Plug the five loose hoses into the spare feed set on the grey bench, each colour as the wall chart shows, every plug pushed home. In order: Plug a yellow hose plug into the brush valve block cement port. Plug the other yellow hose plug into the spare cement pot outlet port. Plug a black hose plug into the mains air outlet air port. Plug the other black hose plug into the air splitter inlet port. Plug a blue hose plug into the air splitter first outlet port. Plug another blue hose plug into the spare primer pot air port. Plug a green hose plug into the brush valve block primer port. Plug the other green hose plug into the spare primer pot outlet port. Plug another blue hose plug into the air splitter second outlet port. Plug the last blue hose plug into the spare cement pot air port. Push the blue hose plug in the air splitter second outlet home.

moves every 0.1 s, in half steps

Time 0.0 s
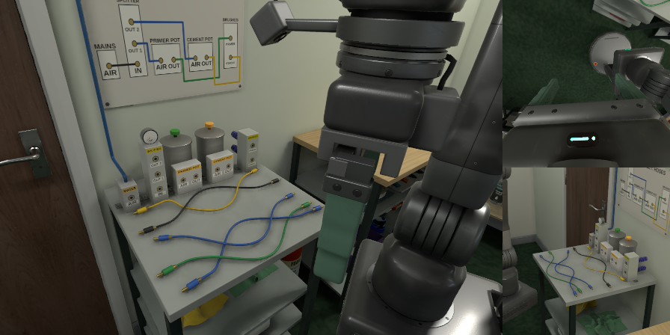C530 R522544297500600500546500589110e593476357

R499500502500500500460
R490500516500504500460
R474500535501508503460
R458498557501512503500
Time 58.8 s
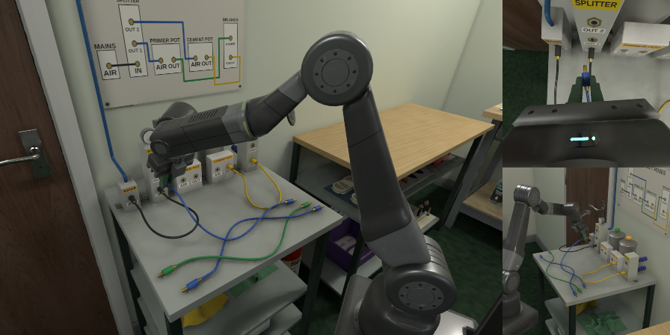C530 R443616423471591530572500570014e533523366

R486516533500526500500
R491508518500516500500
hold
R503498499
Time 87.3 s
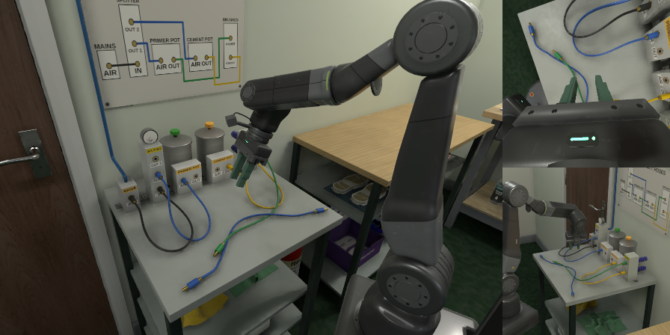C530 R494608416462591483458499591034e569510364

R480506431498462499500
R478510431500462500500
R480516431500462500500
R483526436498462499500
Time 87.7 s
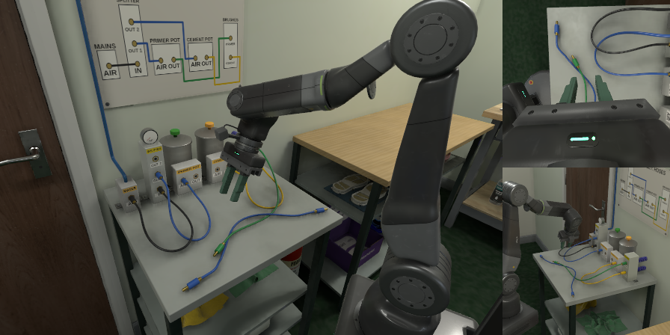C530 R489611400470591472431500573034e566510362

R485538441498462499500
R488548451499462502500
R490556462499462502500
R495556473500464500500
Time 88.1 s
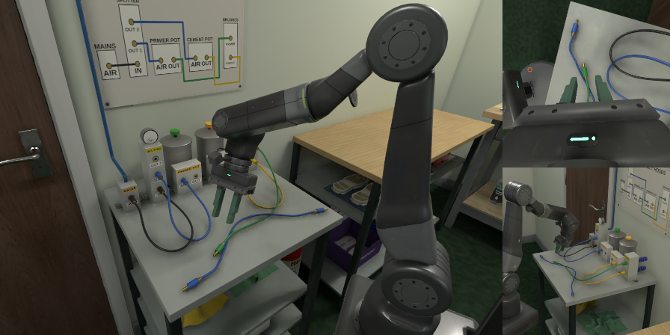C530 R486622391479591464414500550034e558512364

R498550482500470500500
R500534489500480500500
R501514496500490500500
hold
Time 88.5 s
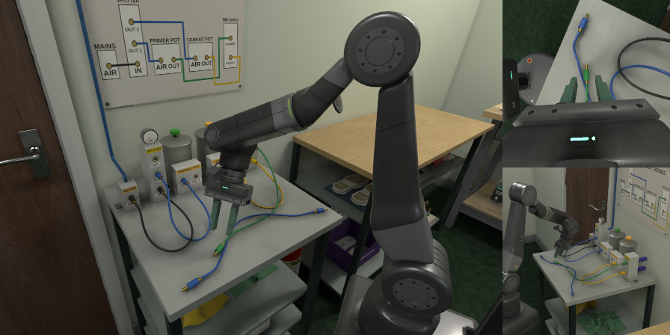C530 R485628389484591461408500539034e551515367

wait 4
R502500501
hold
hold
hold
R500514494500502500487
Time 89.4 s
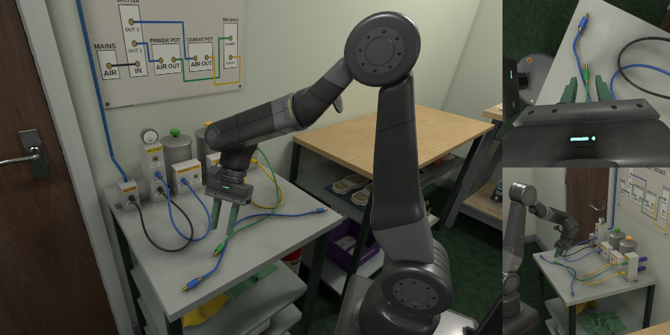C530 R486628389484591461408500539034e551515367

R497530490500504500500
R496538488503504499500
R497538490503504499500
R500536494502504501500
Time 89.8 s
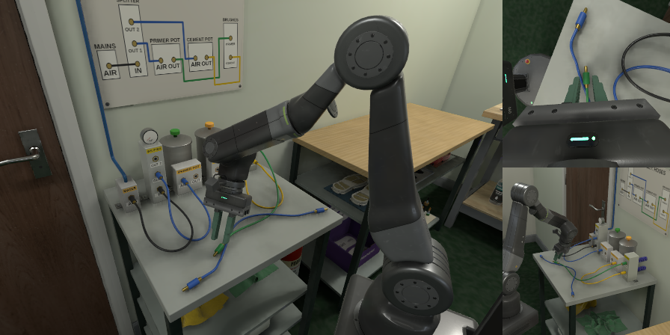C530 R485636387483591463409500542021e547517368

R501532498502504501500
R495518502
R489506507500502500500
R485500507
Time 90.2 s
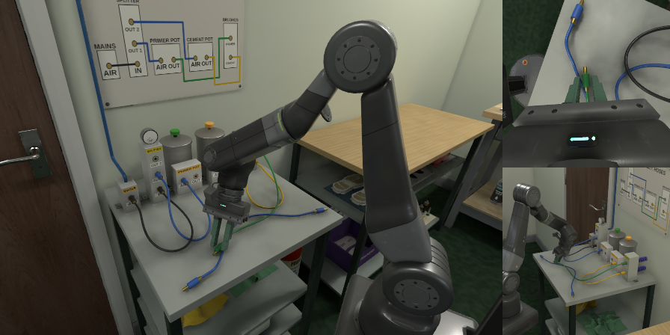C530 R483640387483591463410500543021e544518369

R485502507
R490508505
R497512503
R497512501502500501478
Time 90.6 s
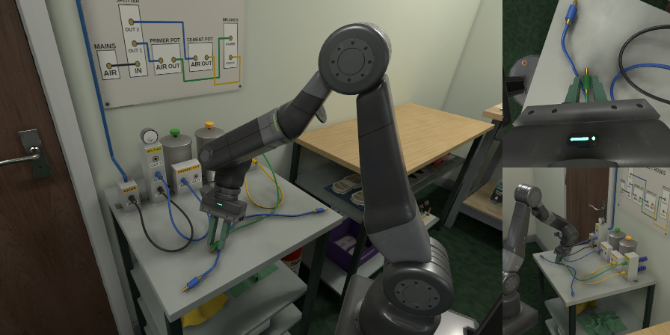C530 R482640388483591463410501544022e542519370

hold
hold
hold
hold
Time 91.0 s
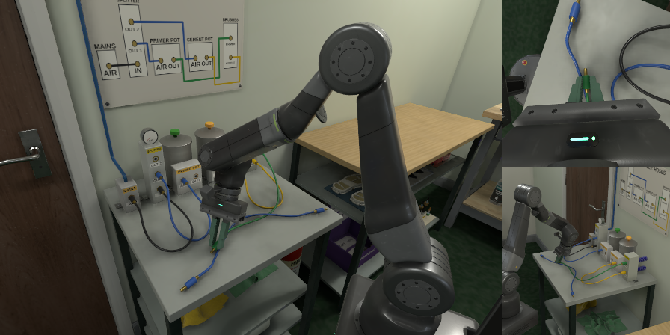C530 R482640388483591463410501543014e542519370

hold
R495498502
R494484504
R490484505
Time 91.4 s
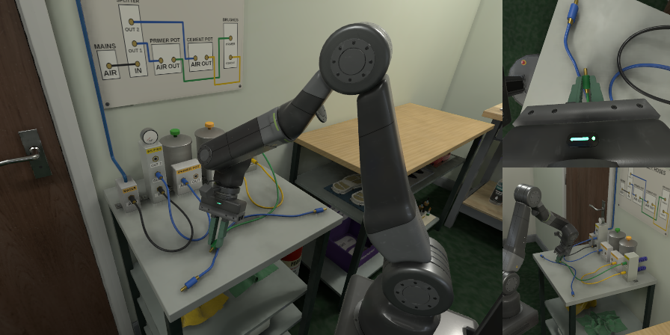C530 R481639389483592464410500544014e543519369

R485492507
R485508507
R490516505500500500510
R497512501500500500509
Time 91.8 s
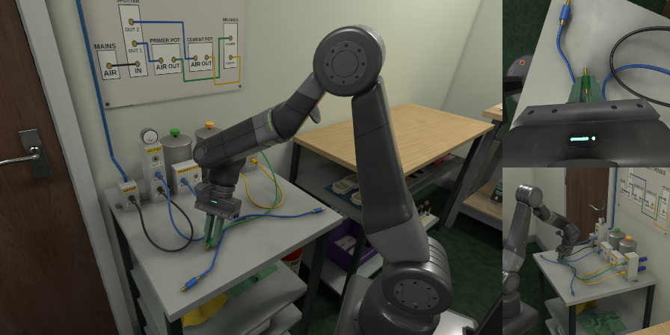C530 R478640390483592464410500544014e540520371

hold
hold
R502500501
R503504503
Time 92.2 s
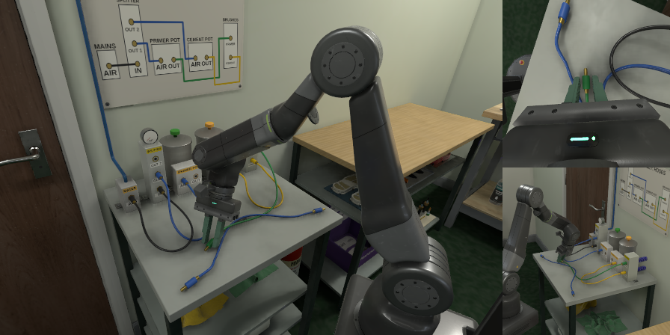C530 R478641390483592464410500543023e540520371

R503508503499500502478
R504506501
hold
hold
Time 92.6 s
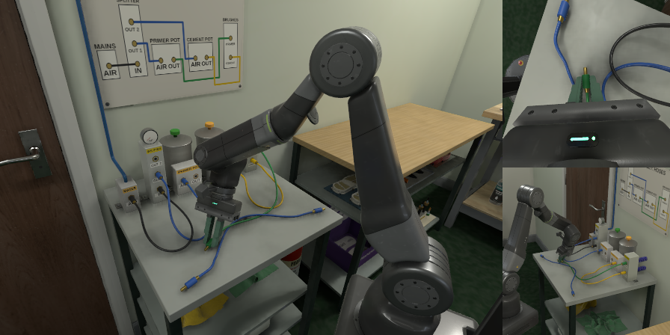C530 R478641391482591463410499544014e540521372

hold
hold
R502484505501506498500
R501464509501512498500
R498450510500524500500
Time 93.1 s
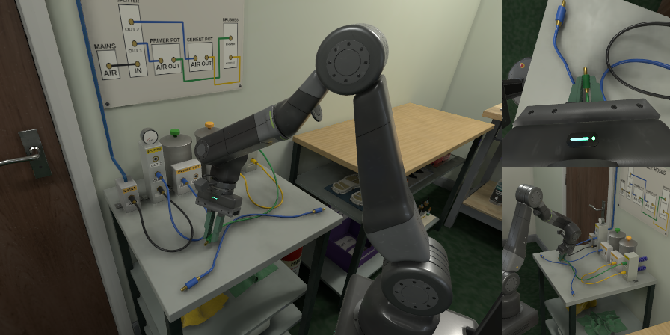C530 R478637392480591464413500549014e542519371

R498448512500534500500
R497448514500538500500
R498448516499538502500
R498450518499538502500
